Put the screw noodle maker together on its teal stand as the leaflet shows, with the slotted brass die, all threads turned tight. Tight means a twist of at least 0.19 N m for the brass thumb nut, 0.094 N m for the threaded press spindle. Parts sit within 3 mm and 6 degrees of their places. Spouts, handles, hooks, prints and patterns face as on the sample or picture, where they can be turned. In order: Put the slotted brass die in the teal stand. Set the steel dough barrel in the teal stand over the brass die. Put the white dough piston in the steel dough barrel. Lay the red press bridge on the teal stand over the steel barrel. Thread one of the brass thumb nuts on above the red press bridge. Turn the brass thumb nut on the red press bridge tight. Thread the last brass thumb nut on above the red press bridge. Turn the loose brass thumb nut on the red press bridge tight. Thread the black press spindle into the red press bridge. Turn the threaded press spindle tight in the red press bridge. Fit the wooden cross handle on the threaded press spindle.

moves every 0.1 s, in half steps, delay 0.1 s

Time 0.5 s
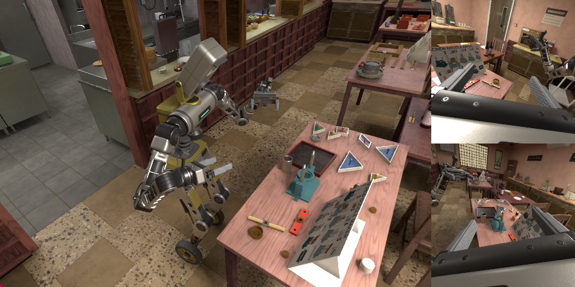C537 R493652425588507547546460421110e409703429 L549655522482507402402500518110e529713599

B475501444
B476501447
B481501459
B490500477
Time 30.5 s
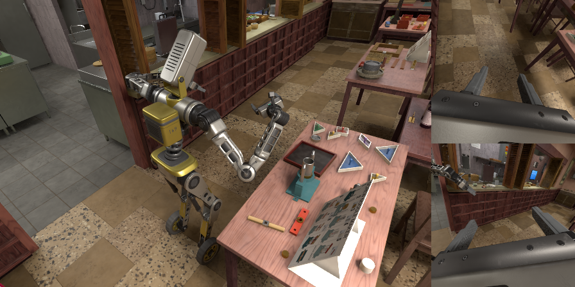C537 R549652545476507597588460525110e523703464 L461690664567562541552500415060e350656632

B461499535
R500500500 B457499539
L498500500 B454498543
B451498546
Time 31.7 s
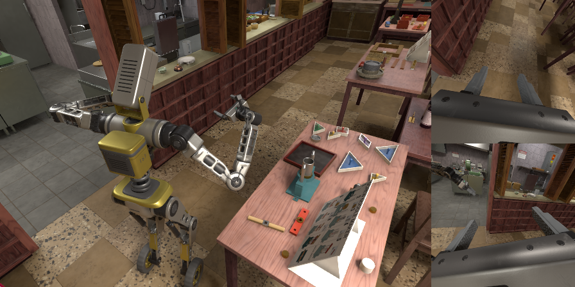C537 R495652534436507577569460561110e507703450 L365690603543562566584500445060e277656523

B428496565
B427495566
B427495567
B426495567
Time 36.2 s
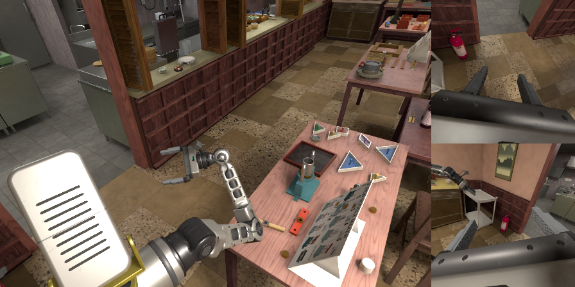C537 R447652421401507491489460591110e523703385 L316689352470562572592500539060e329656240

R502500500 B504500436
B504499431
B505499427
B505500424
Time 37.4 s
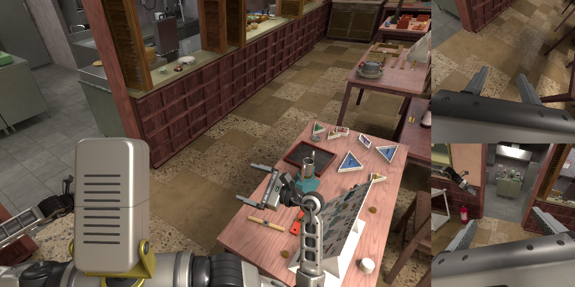C537 R521651396419507558551460576110e554703319 L376689430524562575595500469060e313656337

B505499425
B505500429
B504500433
B504500437
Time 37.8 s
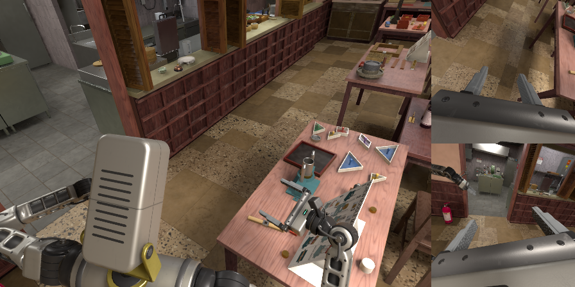C537 R538651379433507574566460564110e554703296 L405690443540562568586500449060e322656366

B503500442
B503500448
L498500500 B503500454
B503500461
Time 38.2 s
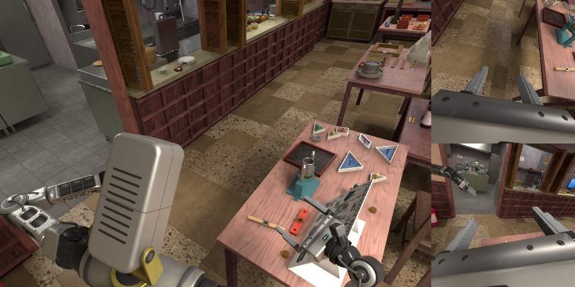C537 R548651363446507584576460552110e550703280 L427689449550562560577500436060e333656386

R500500502 B502500468
L498500500 B501500475
B501500482
B501500489
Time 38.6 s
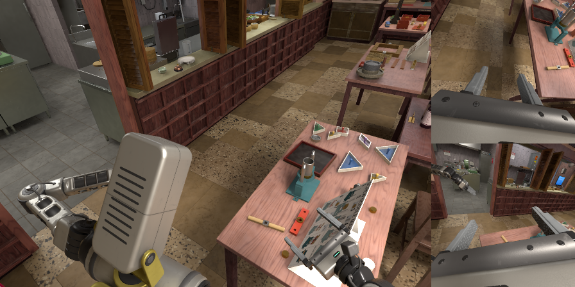C537 R552651355453507588580460546110e547703272 L438689450555562556571500430060e339656395

R500500502 L498500500
hold
hold
hold
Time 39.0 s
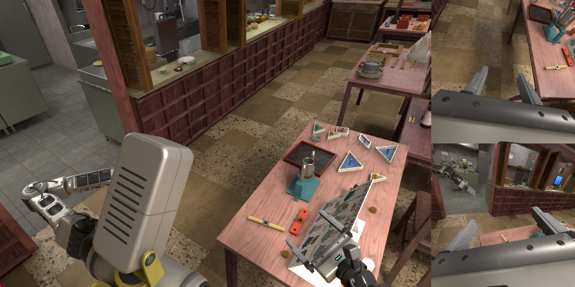C537 R552651355454507588580460545110e547703271 L438689450555562556571500429060e340656396

R523504499498504500460
R547508498494510501460
R573514495489518502467
R591518495485524503500
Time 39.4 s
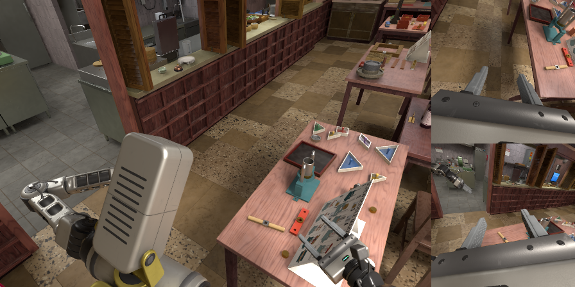C537 R561653354460511591583462541065e549701270 L439689450556562556571500429060e340656396

R604522494483528504500
R606522494483530504500
R604522494482532506500
R599522495482534506500
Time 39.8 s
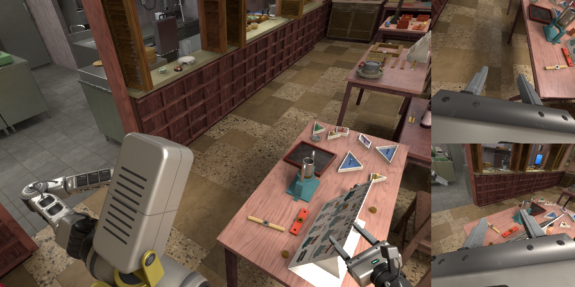C537 R584658353480522596592470526065e553694267 L439689450556562556571500429060e340656396

R593528497482534506500
R588538499482532508500
R583548504483532511500
R574554506483532511500
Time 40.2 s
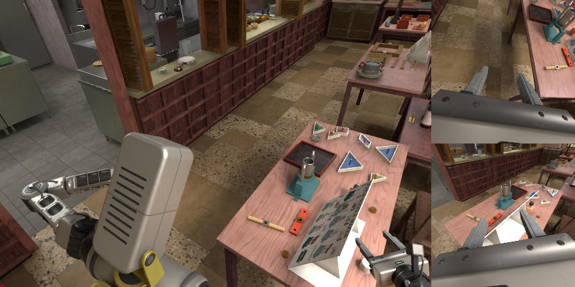C537 R604666353501534594598479506065e555688265 L439689450556562556571500429060e340656396

R565562510483532511500
R558570515485532511500
R550578517487534514500
R541582519487534514500
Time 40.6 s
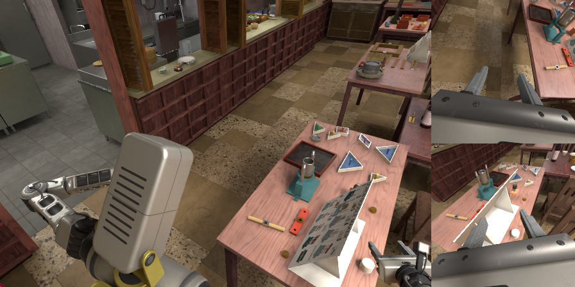C537 R617681356520546587598487484065e556685265 L439689450555562556571500429060e340656396

R532588521487532514500
R527594524489532514500
R525598526491530514500
R521600527491528514500
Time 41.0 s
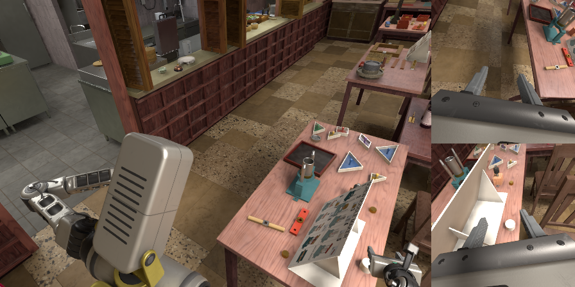C537 R623701361534556576592495462065e558685267 L439689450555562556571500429060e340656396

R520602529493524513500
R520600531496518509500
R518590530
R514578528498502502500
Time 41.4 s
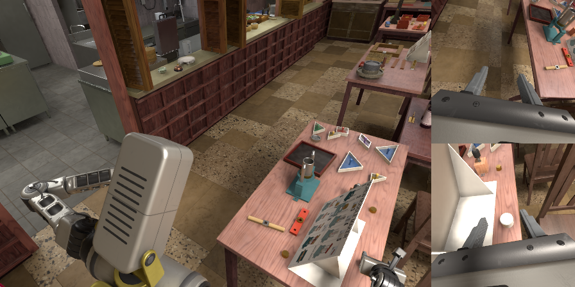C537 R628723367539561569587500450065e558691276 L439689450555562556571500429060e340656396

R511562523
R508544518
R504524511
hold
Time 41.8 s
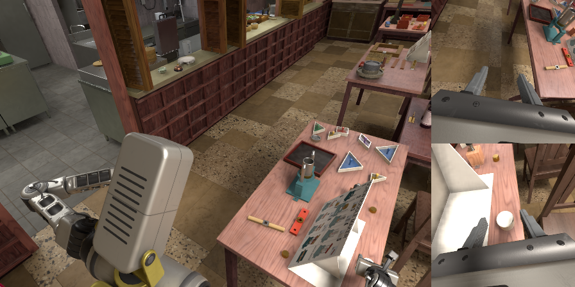C537 R630733372539562568587500450065e557696283 L439689450556562556571500429060e340656396

hold
hold
R503512505
R508524510
R509532514
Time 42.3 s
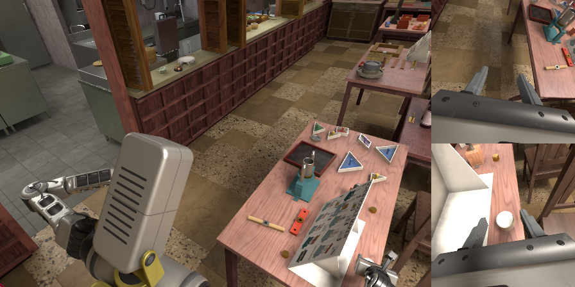C537 R630735372539562568587500450065e557697285 L439689450556562556571500429060e340656396

R507532516
R505528513
R504520509
R503510505
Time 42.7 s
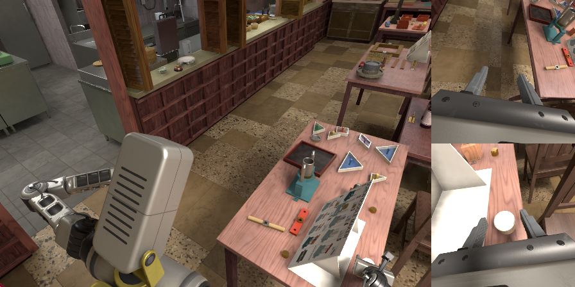C537 R632741375539562568587500450065e556699291 L439689450555562556571500429060e340656396

hold
hold
R500498500500500500460
R500500500500500500460
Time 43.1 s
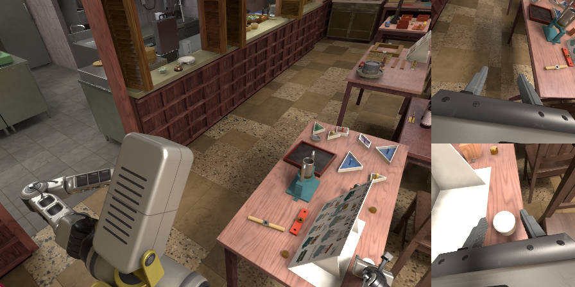C537 R632742376539562568587500450065e556699291 L439689450556562556571500429060e340656396

R500500500500500500460
R500500500500500500490
R500500500500500500490
R500500500500500500490
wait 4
R500480500
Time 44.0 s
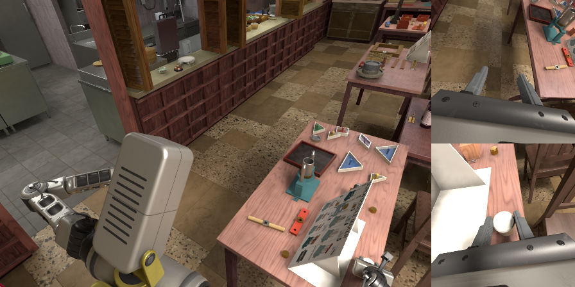C537 R632742376539562568587500450042e556699291 L439689450556562556571500429060e340656396

R499460496
R488442479e503486458
R472436459500498500500
R459436442500496500500
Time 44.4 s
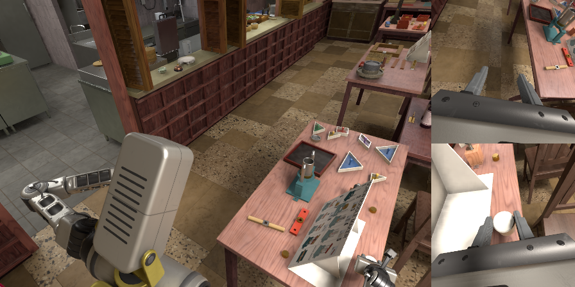C537 R629731371539562568587500450042e557696282 L439690450556562556571500429060e340656396

R451440432502494500500
R446444429502492500500e482456402
R443444431500492500500e471466414
R443444434500490500500e458488428
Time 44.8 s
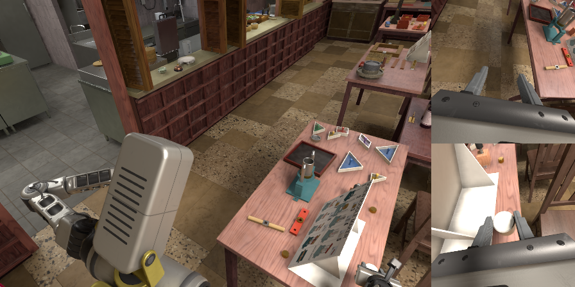C537 R618718356536562570589500455042e553687261 L439689450556562556571500429060e340656396

R440444436500490500500
R437444441500492500500
R431442450500492500500
R423440461500492500500
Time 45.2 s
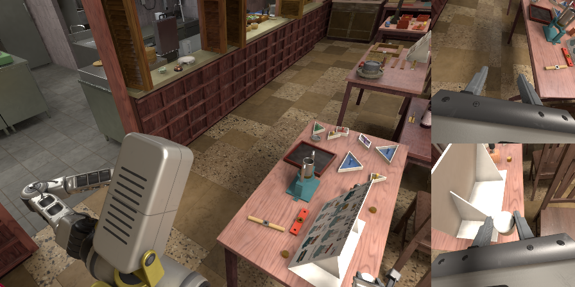C537 R604706344531562572592499461042e542689249 L439689450556562556571500429060e340656396

R418442470500492502500
R416444482500492502500
R414446492502492500500
R420452499502494500500
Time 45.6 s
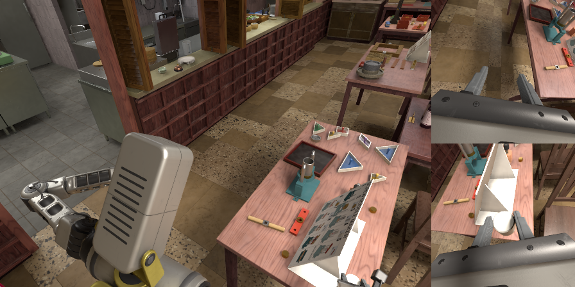C537 R585693339527562574594499466042e534691245 L439689450555562556571500429060e340656396

R429460505500494500500
R445468509
R459476508
R478486506502498502500
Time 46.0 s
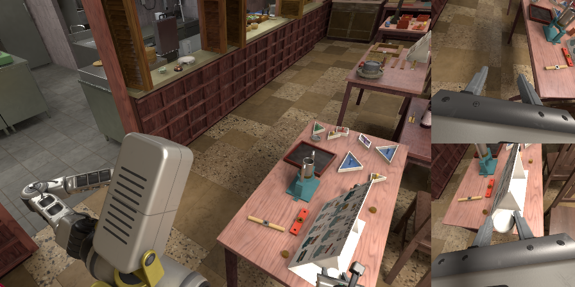C537 R573686341525562574595499469042e534691244 L439689450555562556571500429060e340656396

hold
R500500500
hold
B499500501
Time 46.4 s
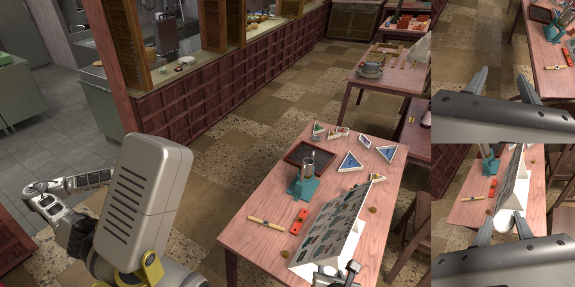C537 R572686341524562575595500469042e534691244 L439689450556562556571500429060e340656396

B495500507
B487500519
B477499534
L495498497 B467499547
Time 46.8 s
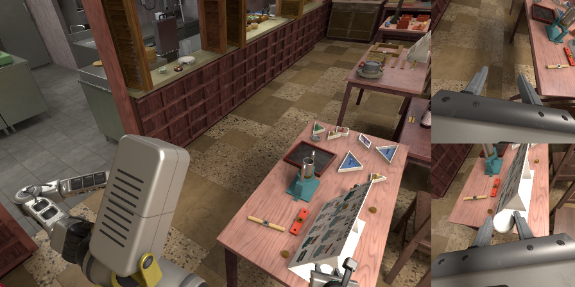C537 R568686344520562576597500475042e535691245 L429690445552562559575500433060e333656385

R498498500 B459498557
B454497565
B451497570
R500500500 L500500500 B450497573
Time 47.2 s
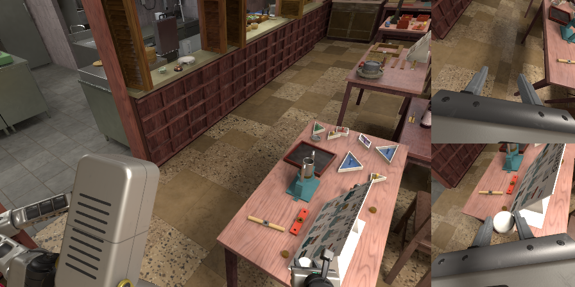C537 R551686349505562578600500494042e539691246 L395689422540562568586500449060e313656345

L498500500 B450496573
B452496570
B455497564
B461498555
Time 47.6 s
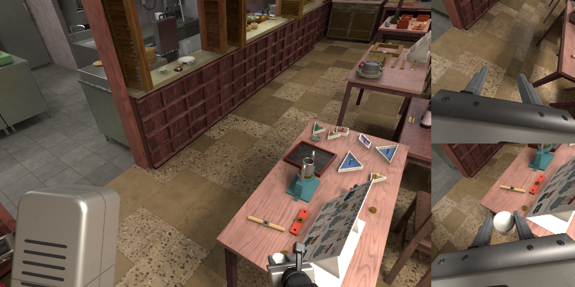C537 R533686352488562578599500515042e543691249 L365689390525562575595500468060e301655297

B469499544
R502500500 B478499532
L503502505 B488500519
R502502500 B498500507
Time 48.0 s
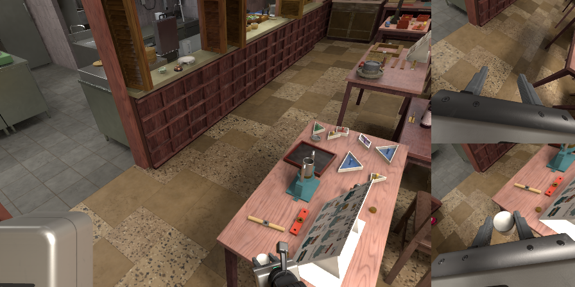C537 R524686352480562576597500525042e544691250 L353689371517562577598500479060e299656273

R502502500 L501502504 B507500504
B515500508
L502500502 B522501514
B530501519
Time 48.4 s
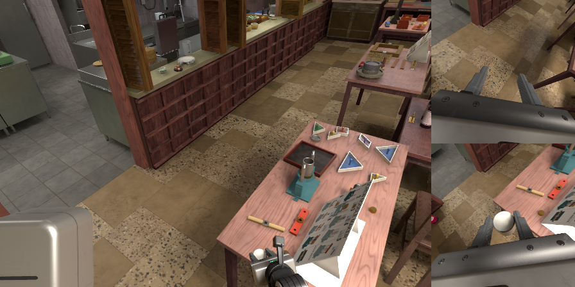C537 R522686359478562576596500528042e544691258 L350689376515562577598500481060e298656276

B538501524
R499500504 L498500502 B545501529
B551501532
L498502500 B556502536
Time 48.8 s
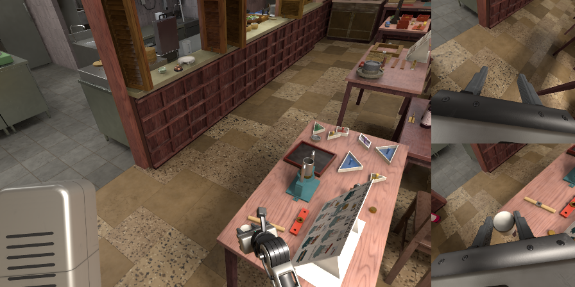C537 R511686386472562573593500536042e542691287 L339689388508562578599500489060e296656284

B560502539
B564502541
B567503542
B569503544
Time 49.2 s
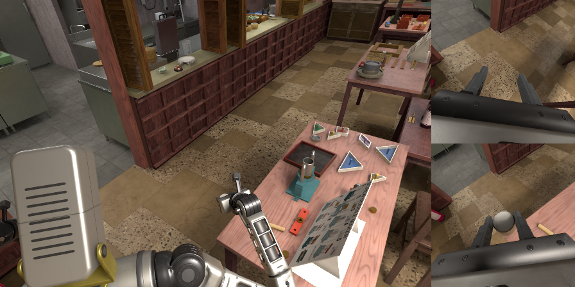C537 R492686423463562569588500547042e535691329 L321689403499562579600500502060e291656295

B570503544
B570503544
B568503543
B566502542
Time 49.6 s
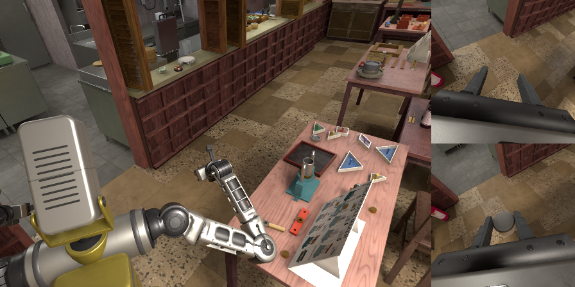C537 R462686465453562563580500560042e521691373 L296690420487562577599500517060e284656306

B563502540
B559502538
B553502534
B548502530
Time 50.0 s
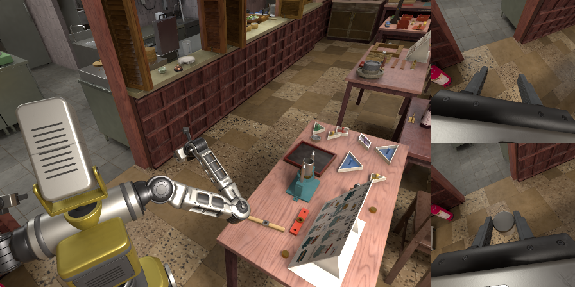C537 R439686490447562558574500567042e505691409 L279690428479562576596500526060e277656315

R500498498502500500500 B542501526
B534501522
B526500518
R505498495 L502498498 B519500512
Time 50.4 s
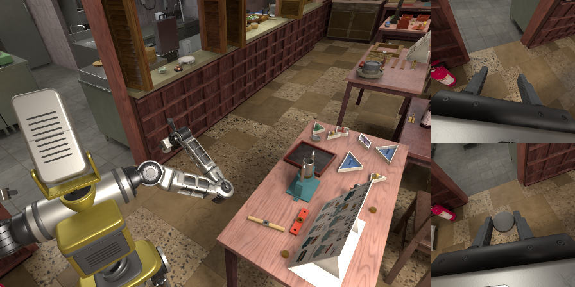C537 R422686505443561554569500572042e493691429 L266690433474562574594500533060e272656320

L502498500 B511500507
B504500501
R500498498 B502500497
B506500492
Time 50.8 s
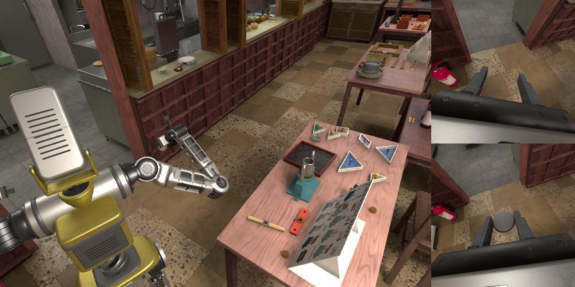C537 R420686508442561554568500573042e491692432 L264689434473562574594500534060e271656322

B511500487
B515500482
B518500478
B521499473
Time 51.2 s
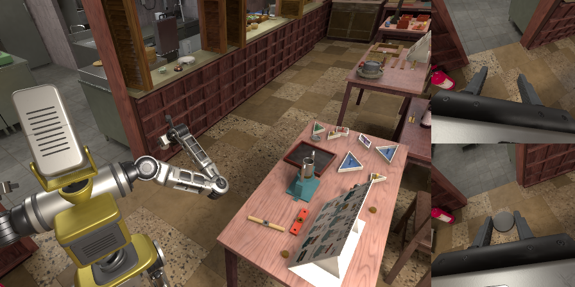C537 R423686511445561557572500569042e490692432 L264689445477562575596500529060e265656333

L500500502 B525499468
B529499464
R500500500 L500500502 B532499460
B535499456
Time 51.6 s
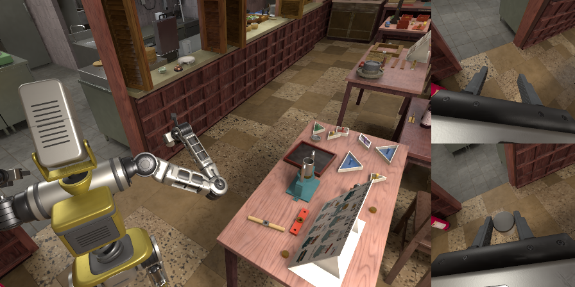C537 R430686517452561563579500561042e488692431 L265689469486562577598500518060e254656357

B538498451
B541498447
R502502500 L502500502 B544498444
B547497441
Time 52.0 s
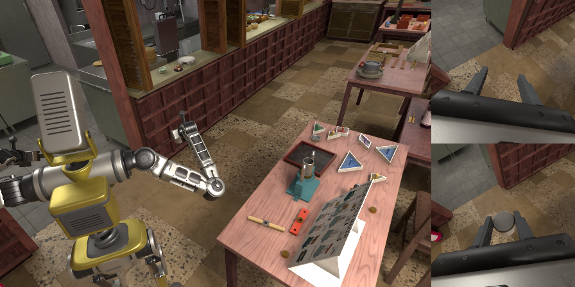C537 R443686524462561569588500548042e486692429 L272689503498562579600500503060e243656394

B550497437
B552497434
B554497431
B556496428
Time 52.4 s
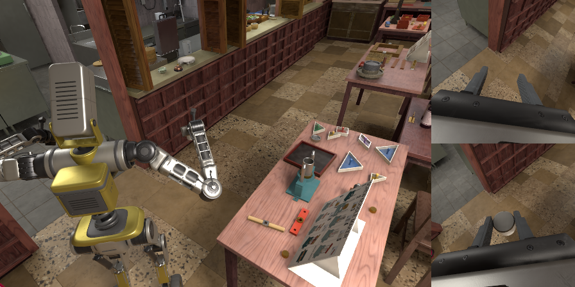C537 R459686530477561576596500529042e483692429 L287689544514562577598500483060e237656443

R502500500 B558496425
B560496423
B562495422
B564495420
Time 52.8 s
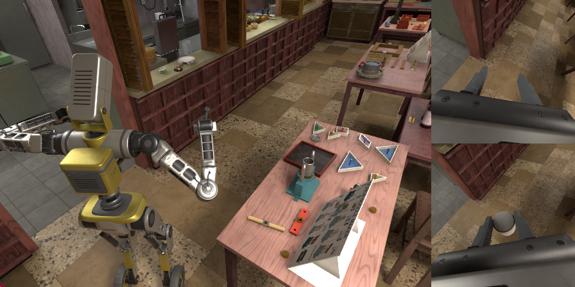C537 R480686532495561579600500506042e479692429 L316689586531562572592500460060e244656500

L502500500 B565495418
B565495416
B566495416
B567495415
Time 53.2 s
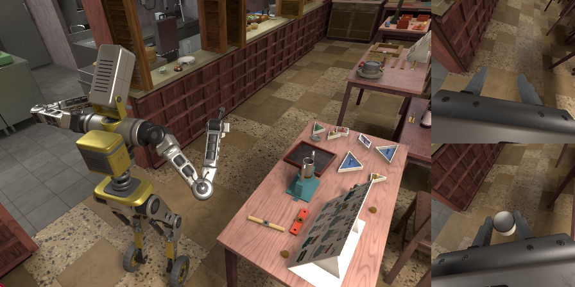C537 R502686530515561578598500481042e475692430 L357689623549562562579500438060e265656558

B567495414
B567494414
B567494414
B567495414
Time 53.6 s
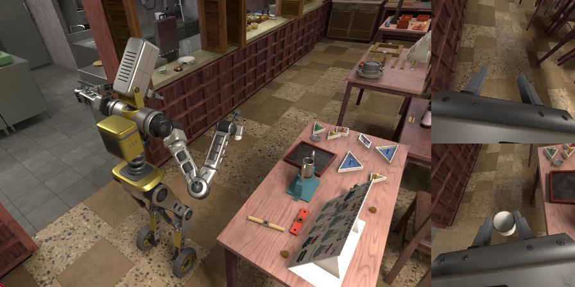C537 R524686521535561571590500456042e471692432 L408689649563562547560500420060e303656610

B567495415
B566495416
B565495417
B564495418
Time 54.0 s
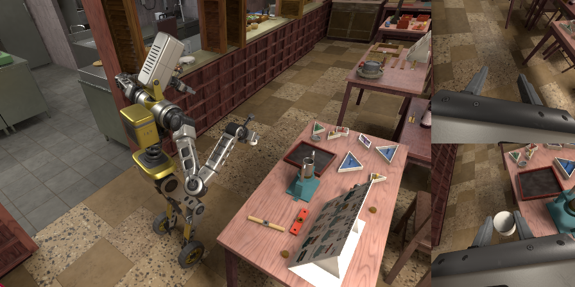C537 R542686508552561559575500434042e468692435 L463689661573562529537500407060e351656651

B563495420
B561496422
B560496424
B558496426
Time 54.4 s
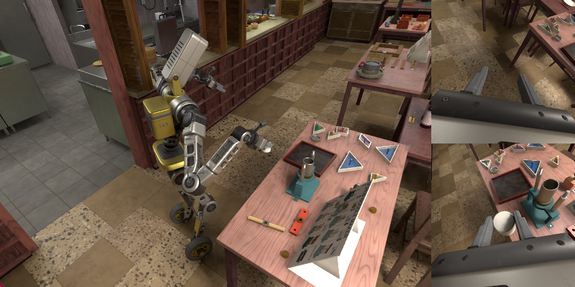C537 R555686491565561545557500418042e466692438 L516689659578562511514500401060e404656676

B556496429
B553497432
B551497435
B549497438
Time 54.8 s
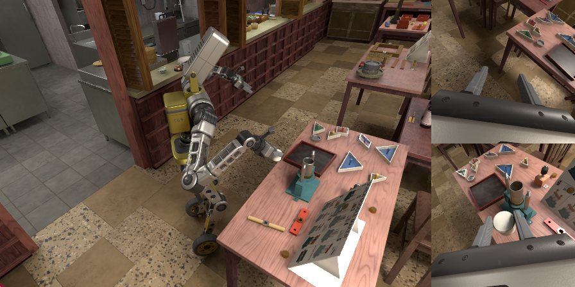C537 R563686474573561531539500408042e465692441 L560689647578562494493500400060e455656687

R500500500 B547497441
B543498444
B540498448
B537499453
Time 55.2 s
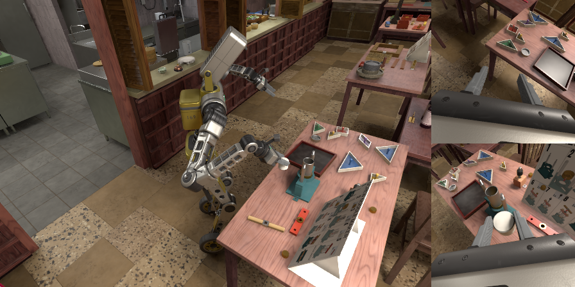C537 R567686460577561518522500403042e465692444 L594689630576562481476500403060e497656687

B534499457
B531499461
R500498500 L498500502 B528499465
B524499469
